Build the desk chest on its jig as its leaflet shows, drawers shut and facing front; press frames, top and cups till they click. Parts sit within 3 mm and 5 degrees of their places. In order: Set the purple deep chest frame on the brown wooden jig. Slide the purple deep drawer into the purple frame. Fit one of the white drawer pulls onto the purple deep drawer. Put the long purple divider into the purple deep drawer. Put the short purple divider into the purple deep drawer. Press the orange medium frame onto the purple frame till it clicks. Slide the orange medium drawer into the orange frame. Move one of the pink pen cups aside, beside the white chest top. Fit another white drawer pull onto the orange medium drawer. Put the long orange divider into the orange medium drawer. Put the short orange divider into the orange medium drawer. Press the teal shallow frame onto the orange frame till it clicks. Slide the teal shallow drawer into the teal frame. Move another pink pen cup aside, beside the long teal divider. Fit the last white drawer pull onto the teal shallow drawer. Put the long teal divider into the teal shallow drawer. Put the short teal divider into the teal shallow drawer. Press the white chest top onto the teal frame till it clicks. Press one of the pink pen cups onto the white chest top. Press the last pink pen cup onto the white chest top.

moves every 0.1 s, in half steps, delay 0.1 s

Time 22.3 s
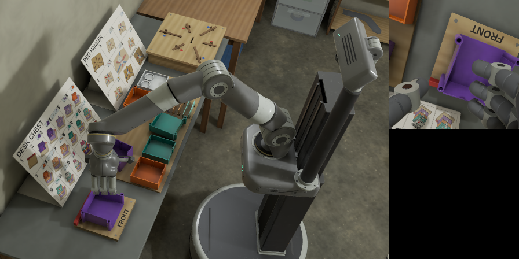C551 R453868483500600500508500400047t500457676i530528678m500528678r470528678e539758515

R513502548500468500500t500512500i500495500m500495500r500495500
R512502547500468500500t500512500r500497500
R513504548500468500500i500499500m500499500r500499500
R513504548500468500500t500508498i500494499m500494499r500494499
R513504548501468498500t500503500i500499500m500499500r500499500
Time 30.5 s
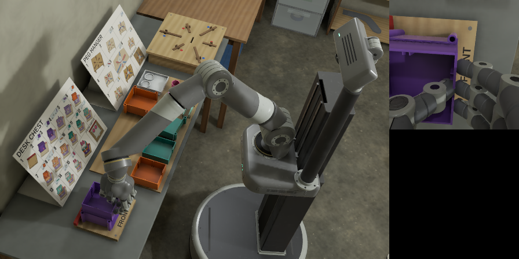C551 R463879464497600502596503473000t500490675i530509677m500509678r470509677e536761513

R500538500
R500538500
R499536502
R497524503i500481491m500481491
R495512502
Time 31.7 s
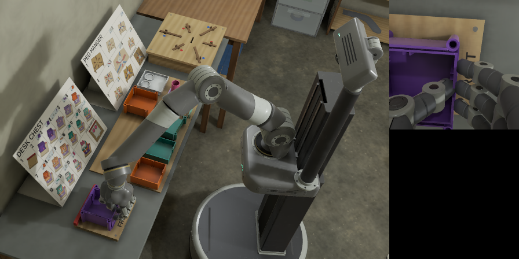C551 R463888465497600502596503473000t500488676i530512678m500511678r470511678e533765512

R500456500t500496500i500503500m500503500r500503500
R500454500t500490500i500509500m500509500r500509500
R500462500i500507500
R500480500m500506500r500506500
hold
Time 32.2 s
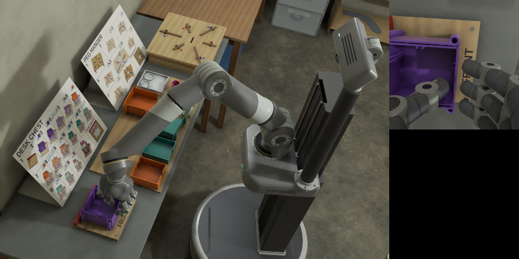C551 R463878465497600502596504473018t500479675i530520678m500520678r470520678e536761513

R500500500i500501500
hold
Ri500501500r500501500
Rt500490504i500515504m500510503r500514504
Rt500467508i500547505m500533506r500547505
Rt500444504i500578494m500554503r500578494
Rt500445498i500583477m500557497r500583477
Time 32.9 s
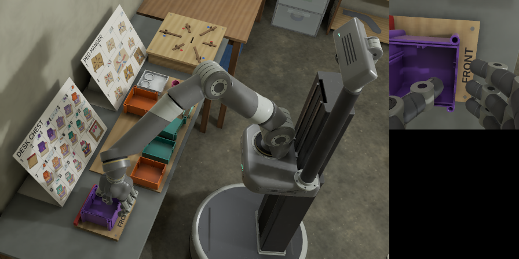C551 R463878465497600502596503473058t500460682i530551684m500541683r470550684e536761513

Rt500457493i500557475m500539494r500557475
hold
Rt500487496i500511491r500511491
Rt500495498r500505496
R500498500t500503499m500497499
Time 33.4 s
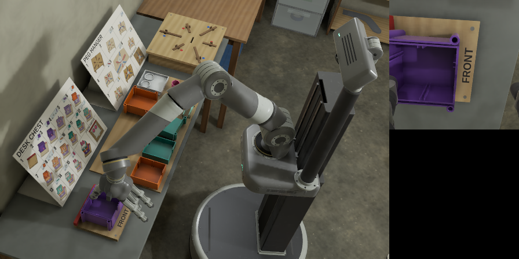C551 R463878465497600502596503473152t500407677i530623659m500590679r470622659e536761513

R502484501500502500500t500512499m500489499
R502468505500504500500m500489499
R507458516500516500500t500509499m500489500
R512456528500530500500t500508500m500488500
R519464544500544500500t500508500m500488500
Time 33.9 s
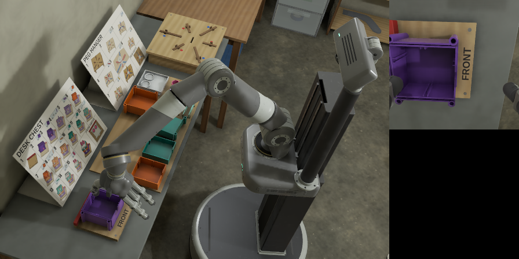C551 R464871467497600502593503464132t500420676i530624657m500575678r470625657e541756514

R524478554499558497500t500507500m500488500
R525490561499566497500t500507499m500488500
R528498565501568498500t500507499m500488500
R530504565501568498500t500508500m500488500
R530506567500568500500t500509500m500488500
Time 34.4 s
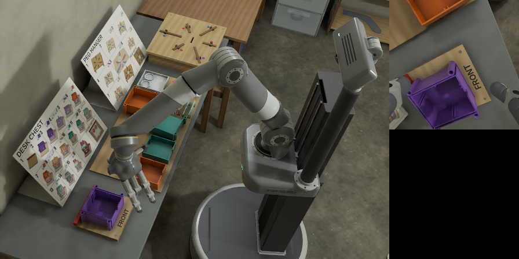C551 R471867483499600503557503418102t500431676i530624657m500556678r470625657e550748519

R530508567500570500500t500509500m500488500
R530506565501568498500t500510500m500488500
R530506565501568498500t500510500m500488500
R530508567500570500500t500510500m500488500
R530506567500568500500t500509500m500494500
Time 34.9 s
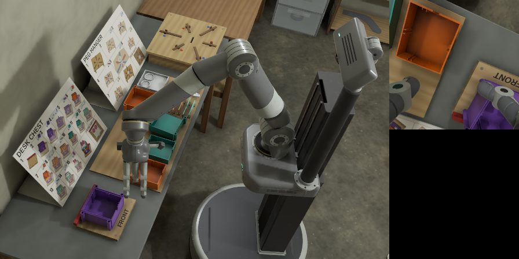C551 R479869502501600502492502400071t500444676i530624657m500538678r470625657e558743522

R530506565501568498500t500511500m500495500
R528508565501568498500t500512500m500496500
R528508565500568500500t500512500
R530506567500568500500t500512500
R530506567500570500500t500503499i500500501m500493498
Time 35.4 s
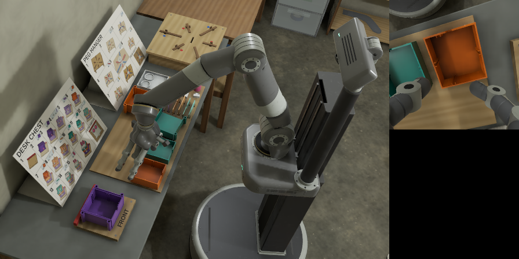C551 R487871520502600501431502427048t500459676i530624657m500531678r470625657e564740525

R530506565500570500500t500514496i500496504m500477492r500497503
R530508565500568500500t500502500i500501500m500499500r500499500
R530508565500568500500t500513498i500497503m500489497r500498502
R530506567501568498500t500499502i500501498m500513504r500502498
R530506567501568498500t500499501
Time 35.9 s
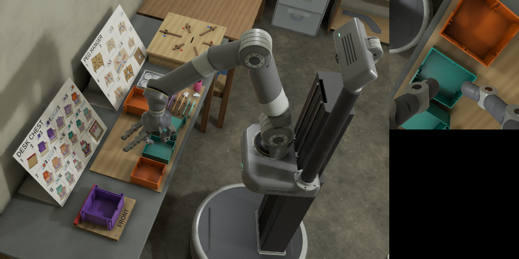C551 R496873539502600499401502487024t500471675i530623659m500518675r470623658e568738528

R530508565502568501500i500503497
R530508565502570501500i500503497r500503497
R528506565500570500500i500503497
R528506567501568498500i500503497
R530506567503568499500i500503497
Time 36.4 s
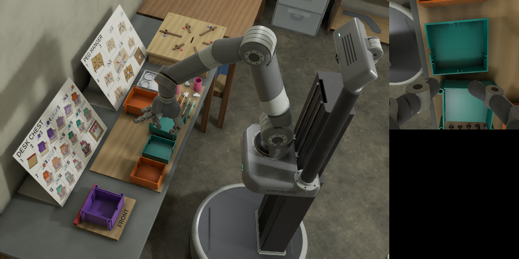C551 R504875558501600498415502553038t500468676i530619662m500529678r470622659e570738531

R530508565502568501500i500503497
R530508565500568500500i500506495e492504503
R530508565500568500500i500507494e488506504
R528506565503568499500i500507493e488504508
R530506565503568499500i500503497
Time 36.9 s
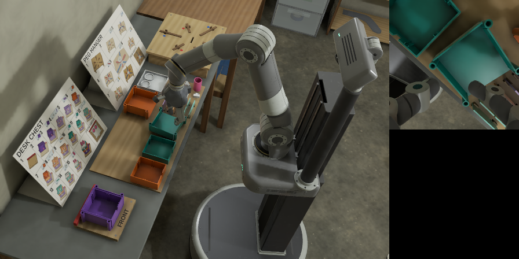C551 R512877576500600498467502594038t500468676i530623659m500530678r470622659e567739533

R530508565502568501500i500502498
R530508565502568501500i500503497
R528506565501570498500i500504496
R528506567501570498500
R528508567502568501500
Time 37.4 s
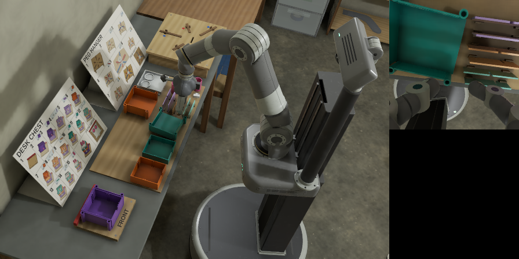C551 R521879595500600499535501594038t500468676i530622660m500530678r470622659e562742537

R530508565502568501500i500503497
R530506565501568498500
R528508565501568498500
R528508567503568499500
R530508565502568501500i500503497
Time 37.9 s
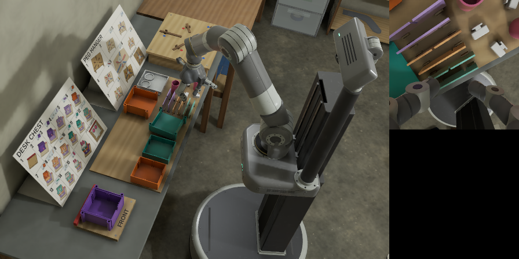C551 R529881613500600499586500552038t500468676i530621660m500530678r470622659e552749543

R531512564502566501500
R526516555501558498500
R519520544501548498500i500503497
R512530528502530501500
R509536516502516501500i500503497
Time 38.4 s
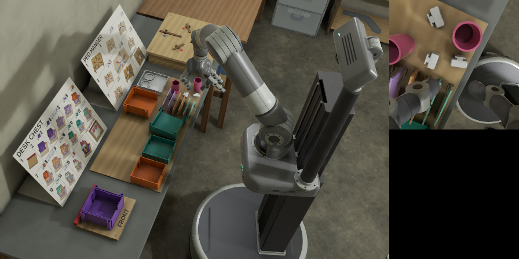C551 R536886628500600499600500499038t500468676i530619662m500530678r470622659e544757551

R503536508i500503497
R499532502i500506494
R501520498
hold
hold
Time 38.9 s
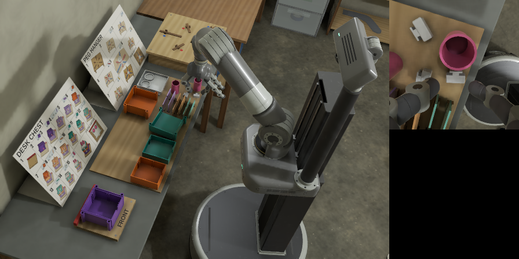C551 R537894630500600500600500494038t500468676i530618662m500530678r470622659e541761554

hold
R500514500
R500528500500502500500
R500530500
R500522500
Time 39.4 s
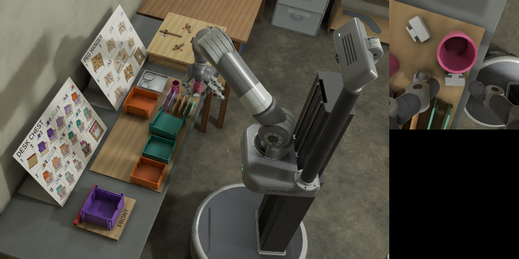C551 R536898630500600500600500494038t500468676i530619662m500530678r470622659e539763556

R503512499
hold
hold
hold
Rt500504500m500495500r500502498
hold
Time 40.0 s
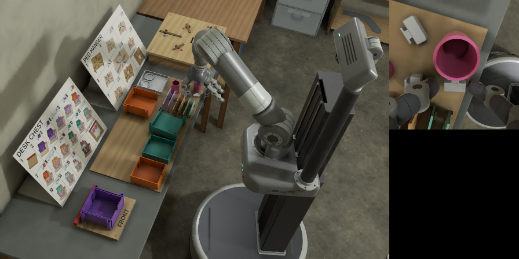C551 R537899630500600500600500493038t500468676i530619662m500530678r470622659e539764556

Rt500504500m500495500
Rt500504500m500495500r500503497
Rt500504500m500495500
Rt500505500m500501500
Rm500501500
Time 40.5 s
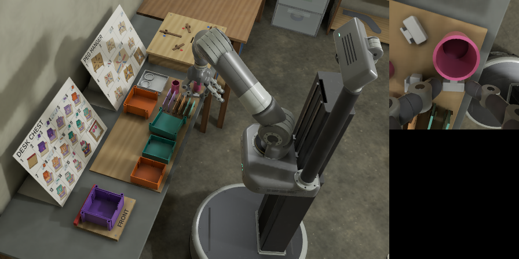C551 R537899630500600500600500493029t500472676i530619662m500524678r470621660e539764556

Rt500502499m500494498
Rt500506498i500502498m500487496r500501499
Rt500510496i500498501m500481493r500496503
Ri500495504m500481494r500493505
Ri500495504r500493505
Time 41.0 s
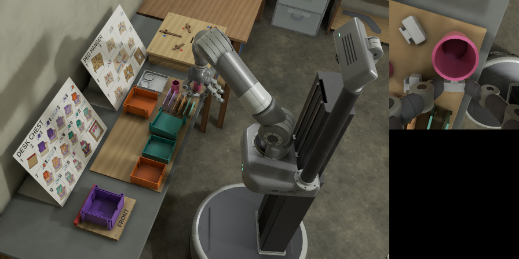C551 R537900630500600500600500493025t500475675i530614666m500523678r470616665e539764556

Ri500497502r500496503
Ri500498502
Ri500498501r500501499
R496494499
R496482499
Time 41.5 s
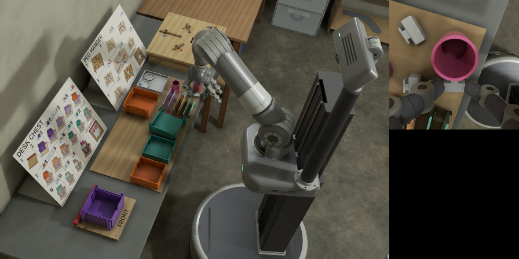C551 R537900630500600500600500493025t500475675i530608671m500523678r470607671e539764556

R495466496499498502500
R491452486499494502500
R476448467500488500500
R459456441501482498500
R447470426500476500500
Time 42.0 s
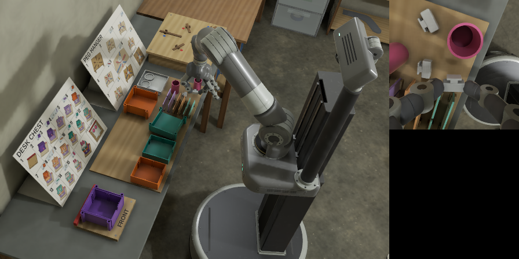C551 R533888624499600500600501500025t500474675i530604673m500522678r470603673e544756546

R441480419498472499500
R440490417498472499500
R437498413500472500500
R438500411500470500500
R437500413498470499500
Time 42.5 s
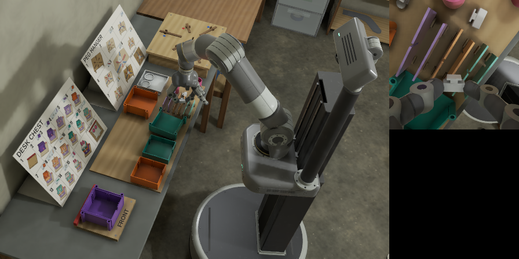C551 R516885601500600500596500527025t500474675i530604673m500522678r470603673e547751531

R438502416498472499500
R438502416500472500500
R439500414499472502500
R439500414497472501500
R438502416498472499500
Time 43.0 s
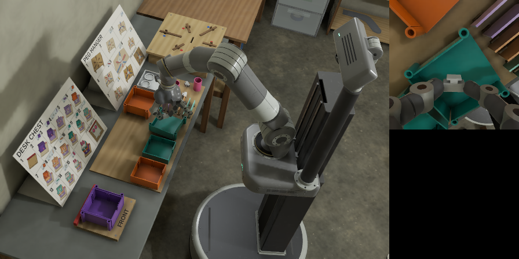C551 R499885577500600500585500552025t500474675i530604673m500522678r470603673e547751520

R438502416500472500500
R439502414499472502500
R439500414499470502500
R439500414500470500500
R439502414500472500500
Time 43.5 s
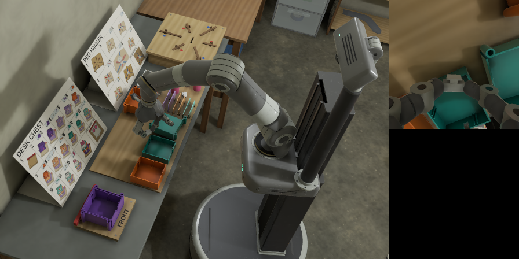C551 R481885553500600500567500574025t500474675i530603673m500522678r470603673e545754510

R439502414499472502500
R438500416499472502500
R439502414497472501500
R439506414497472501500
R443510420500474500500
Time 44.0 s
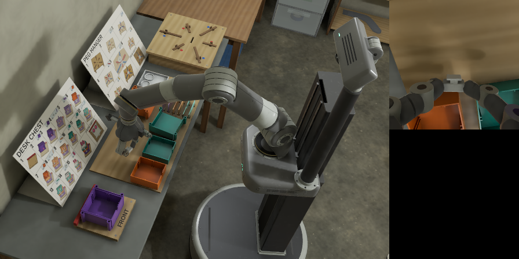C551 R464886528500600499544500590025t500474675i530603673m500522678r470603673e540760502

R449516428499476502500
R462524449499482502500
R480532475499490502500
R493536491
R500536500
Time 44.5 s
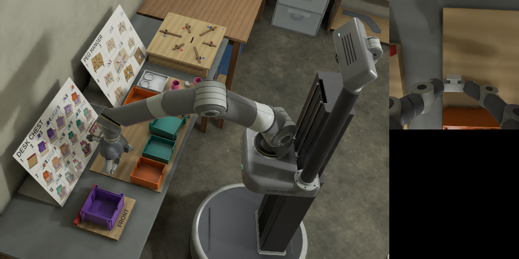C551 R454892514500600500528500596025t500474675i530603673m500522678r470603673e534769498

R500526500
R501512503
R501502503
hold
R500500500
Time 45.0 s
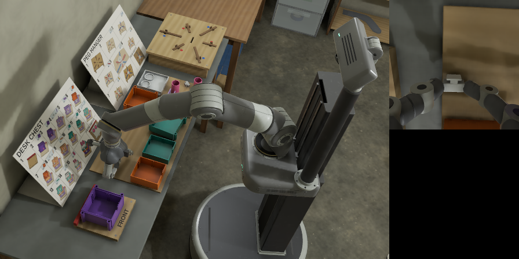C551 R454897514499600500529501596025t500474675i530603673m500522678r470603673e533770498

R501504498501500498500
R503510499503500497500t500509498i500504497m500482493r500504497
R504512500
R503510499
R502508501502500501500
